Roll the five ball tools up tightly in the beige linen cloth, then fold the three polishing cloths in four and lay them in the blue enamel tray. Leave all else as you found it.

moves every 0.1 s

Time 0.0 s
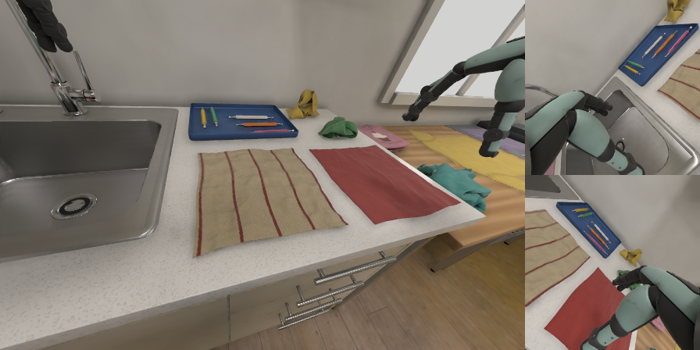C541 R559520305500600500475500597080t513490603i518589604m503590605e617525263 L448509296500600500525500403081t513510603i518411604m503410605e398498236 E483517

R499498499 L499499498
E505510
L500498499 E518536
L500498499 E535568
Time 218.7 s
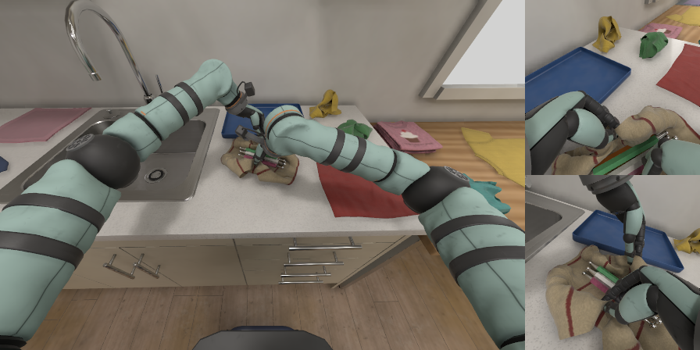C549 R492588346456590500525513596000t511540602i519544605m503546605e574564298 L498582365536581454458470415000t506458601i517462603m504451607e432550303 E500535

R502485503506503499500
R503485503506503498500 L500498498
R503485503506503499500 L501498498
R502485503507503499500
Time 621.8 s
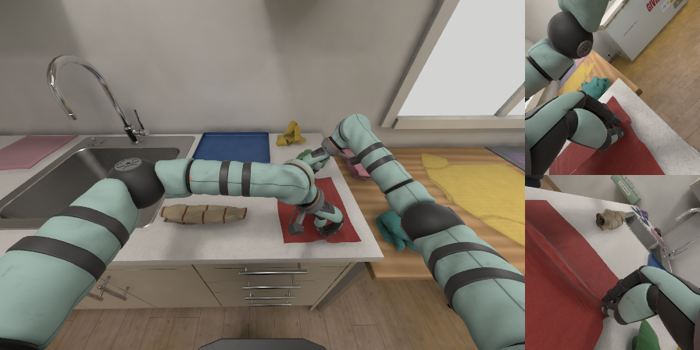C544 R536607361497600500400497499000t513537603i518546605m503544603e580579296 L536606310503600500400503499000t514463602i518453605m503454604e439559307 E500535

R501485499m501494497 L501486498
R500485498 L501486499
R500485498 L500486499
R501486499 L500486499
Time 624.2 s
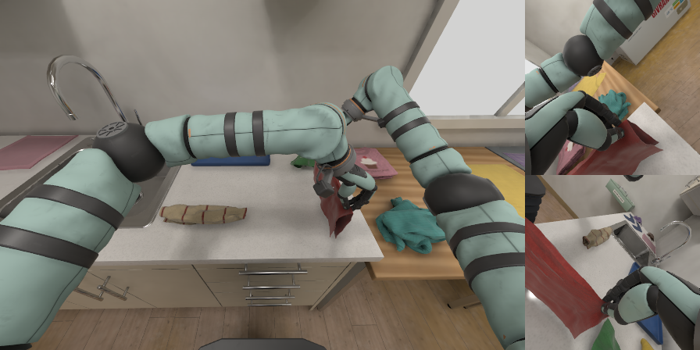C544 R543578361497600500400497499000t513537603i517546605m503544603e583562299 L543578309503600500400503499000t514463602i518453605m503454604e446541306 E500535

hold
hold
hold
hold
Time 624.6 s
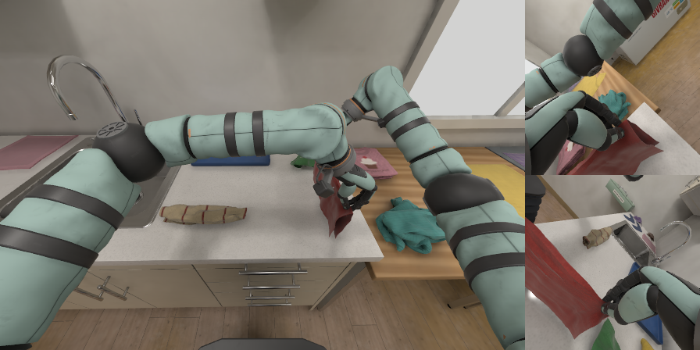C544 R543578361497600500400497499000t513537603i517546605m503544603e583562299 L543578309503600500400503499000t514463602i518453605m503454604e446541306 E500535

hold
hold
hold
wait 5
R497501498500501499500 L497501499
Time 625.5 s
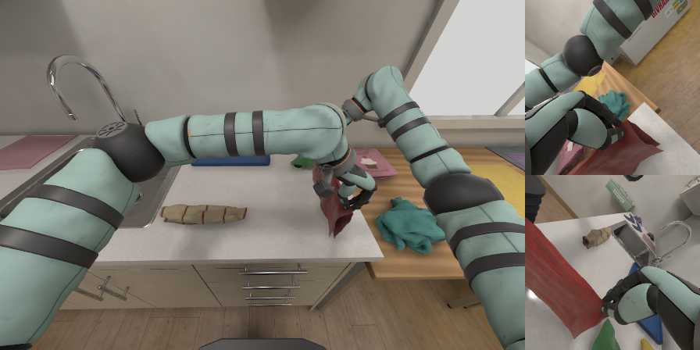C544 R543578361497600500400497499000t513537603i517546605m503544603e583562299 L543578309503600500400503499000t514463602i518453605m503454604e446541306 E500535

R496504498500501497500 L495504499500501499500
R496506499500501496500 L495506498
R496505499500501496500 L495506498500501498500
R496505499500501497500 L495505499
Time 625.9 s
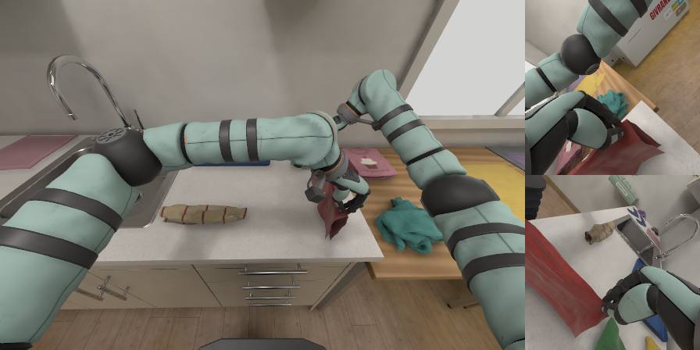C544 R542582361503600499400503501000t513537603i517546605m503544603e583563299 L541582309505600500400505501000t514463602i518453605m503454604e443544307 E500535

R495506499501501497500 L495505499500501499500
R494506498501501497500 L493507498500501498500
R492506498500500496500 L491507498500500497500
R490506499500500496500 L490507498500500497500
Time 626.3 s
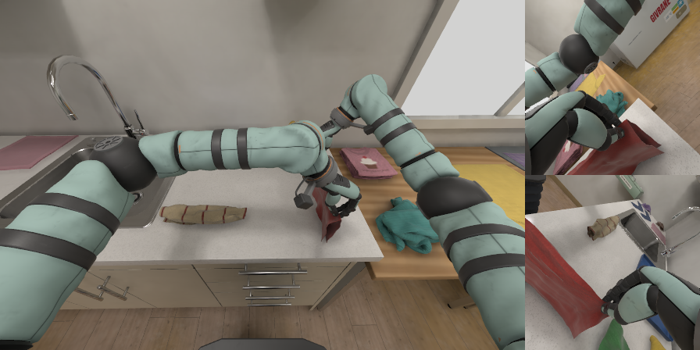C544 R539585361508600500400508501000t513537603i517546605m503544603e581564299 L538585309508600499400508502000t514463602i518453605m503454604e439548307 E500535

R490507499500500497500 L490507499500500497500
R491507498500500497500 L491507499500500496500
R491507499500500496500 L492507498500500496500
R491507499500500497500 L491507499500500497500
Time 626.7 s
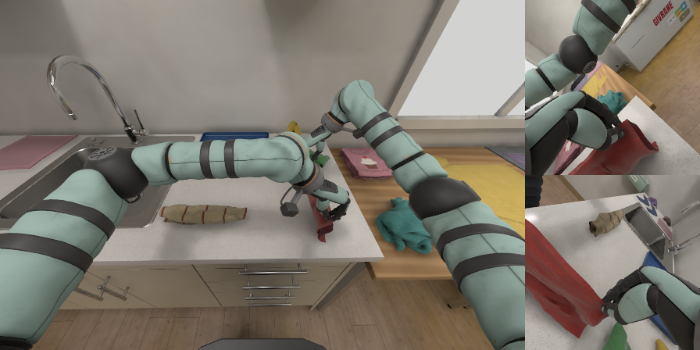C544 R536589361513599499401513501000t513537603i517546605m503544603e579565300 L535589309514599499401514502000t514463603i518453605m503454604e434553307 E500535

R491507498501500497500 L491508499500500497500
R490507498501500496500 L490508498500500496500e487510498
R489508499500500496500 L489508498500500496500
R489508499500500496500 L489509499500500496500
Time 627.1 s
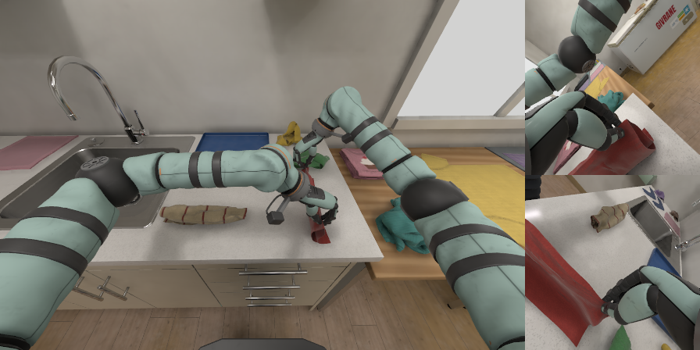C544 R532594362519598499402519502000t513537603i518546605m503544603e576567301 L531593310519598499402519501000t514463603i518453605m503454604e428557307 E500535

R490509499500500496500 L489509499500500496500
R490509499500500496500 L490509498500500496500
R490508498501500496500 L490509499500500497500
R490508498501500496500 L490509499500500497500
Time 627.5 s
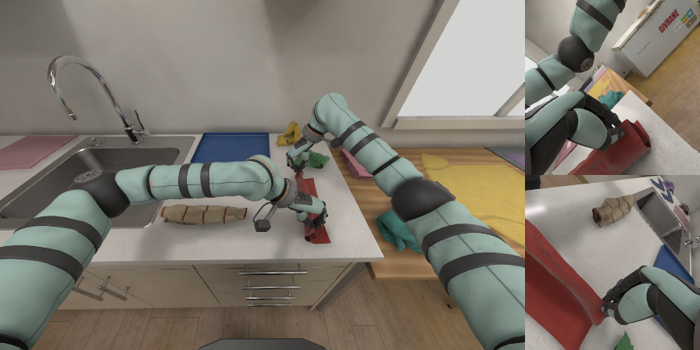C544 R528598361524597500403524501000t513537603i518546605m503544603e572568302 L527598310524597499403524501000t514463603i518453605m503454604e422563305 E500535

R490508499500500496500 L490509499500500496500
R490508499500500497500 L490508498500500496500
R490507498500500497500 L490506498500500497500
R490506498500500496500 L490506499500500497500
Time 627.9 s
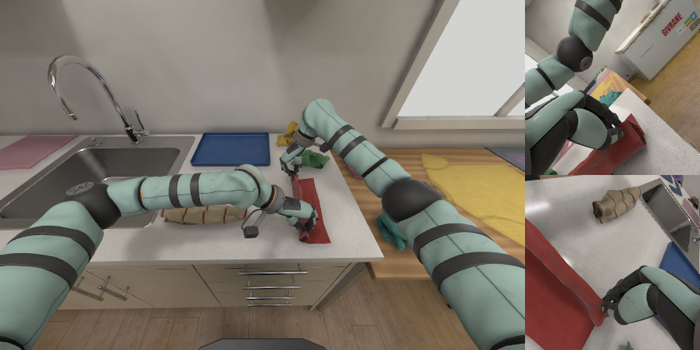C544 R523602362530595499405530501000t513537603i518546605m503544603e568569303 L522602310530595499405530501000t514463603i518453605m503454604e416569303 E500535

R490505499501500496500 L490506499500500496500
R490505499501500497500 L490506498500500496500
R490505498500500497500 L490507498500500497500
R491506498500500497500 L491506499500500497500
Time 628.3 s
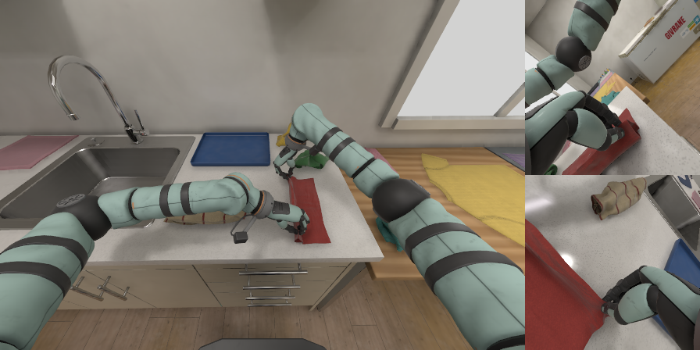C544 R519605362535594499406535501000t513537603i518546605m503544603e563569303 L518606310535594499406535501000t514463603i518453605m503454604e410574299 E500535

R491506498500500497500 L491506499500500497500
R492505499500500497500 L492505498500500497500
R492503499501500498500 L492503498500500498500
R492502498501500498500 L492503499500500498500
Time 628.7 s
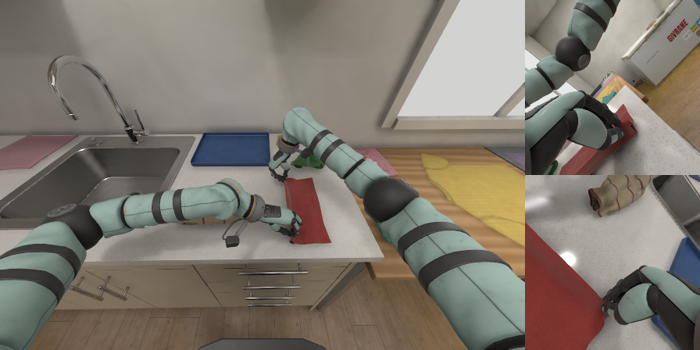C544 R515608362539592500408539502000t513537603i518546605m503544603e559569304 L514608310539592499408539501000t514463603i518453605m503454604e406578296 E500535

R493502498500500498500 L493503499500500498500
R493503499500500498500 L493503499500500498500
R493503499500500498500 L493503499501500498500
R492502498500500498500 L493503498500500497500
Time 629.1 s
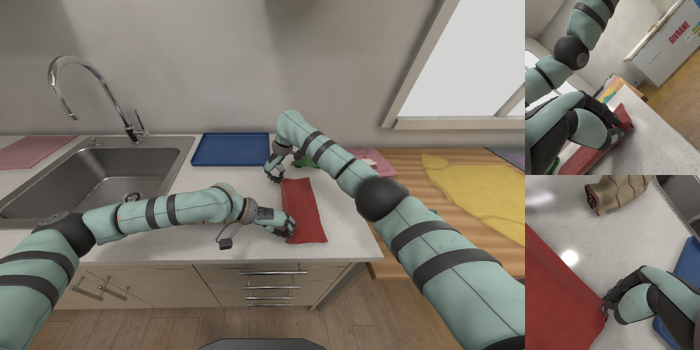C544 R513610362542591499409542501000t513537603i518546605m503544603e555569304 L512610310542591499409542501000t514463603i518453605m503454604e402580293 E500535

R493502498501500498500 L493502498
R496501498 L495501499500500499500
R499499498500500499500
R501498499
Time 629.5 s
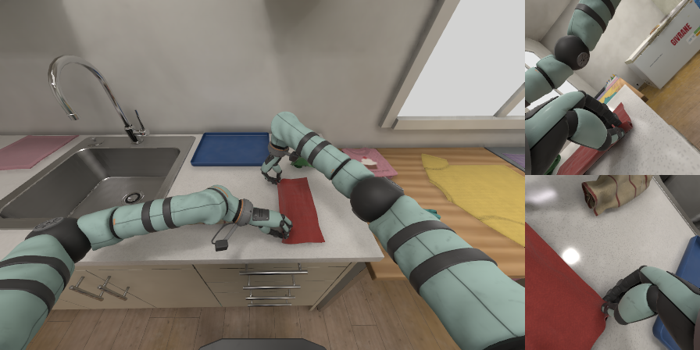C544 R510611362544590499410544501000t513537603i518546605m503544603e552568304 L509611310544590499410544501000t514463603i518453605m503454604e400582291 E500535

hold
L501499498
hold
R500498498t503522488i499481491m501495497 L500498498t502478489i498517492m501508497
R499497498500500501500t501511495i499489495m501498499 L499497498t500489496i499510496m500504499
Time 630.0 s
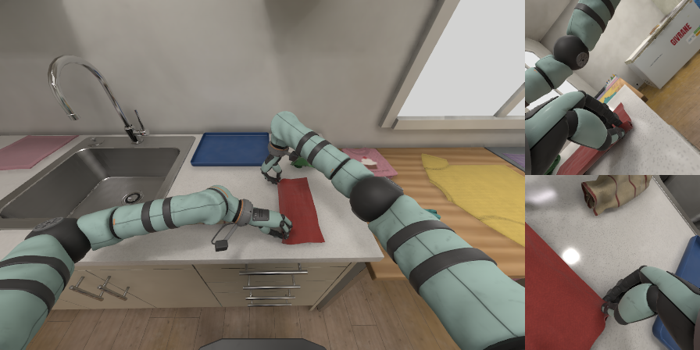C544 R510611362544590499410544501000t513537603i517547605m503544603e552568304 L509611310544590499410544501000t515464603i519453605m504454604e400582291 E500535

R498496498t500494501i500502499m501506501 L498497499500500501500t498505501i499498500m500496501
R498496499t500491502i500504500m500506502 L498497499t498508501i498496500
R498497499500500501500t499488502i500505500m500508502 L498497499t498511501i499494500m500493500
R498497498t499490501i500506500m500507501 L497496499501500501500t499509501
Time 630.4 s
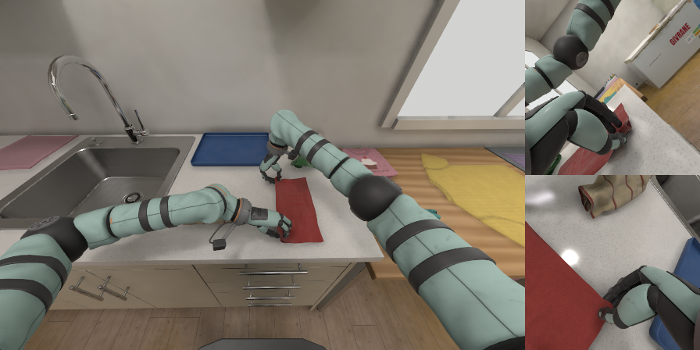C544 R509610362543590499410543501008t513530604i517550605m503550605e551567304 L508610310543590499410543501009t513471604i518449605m504449605e399581291 E500535

R498495498500500502500t500493500i500505500 L497495499501500502500t500506500i500495500m500495500
R498492498500500503500t500497500m500502500 L498493499500500503500t500502500i500498500m500498500
R499491498500500503500t500496500i500504500m500504500 L499492498500500504500t500504500i500495500m500496500
R499491498500500504500t500499500i500501500m500501500 L499491498500500504500t500501500i500499500m500499500
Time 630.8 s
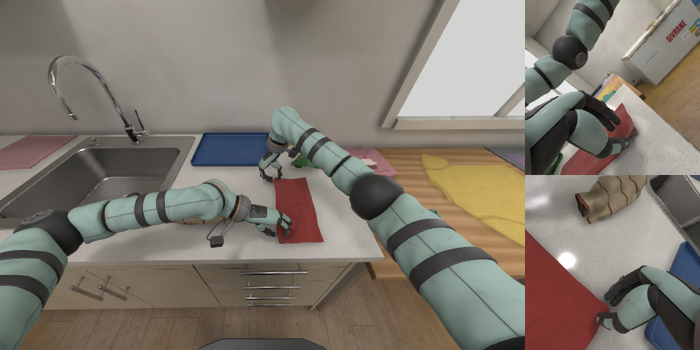C544 R508608362540592499408540501020t513523604i517556605m503556605e551567304 L507608310539592500408539502019t513476604i518445605m503445605e399577292 E500535

R499491498501500504500t500496500i500504500m500504500 L499491499500500504500t500505500i500496500m500496500
R499492498501500504500t500499500i500501500m500501500 L498492499500500504500t500501500i500499500m500499500
R504491497500503504500t500497500i500503500m500503500 L498491501499497504500t500503500i500497500m500497500
R512490495499508505500t500499500i501500500m500500499 L499490503498491503500t500501500i500499500m500499500
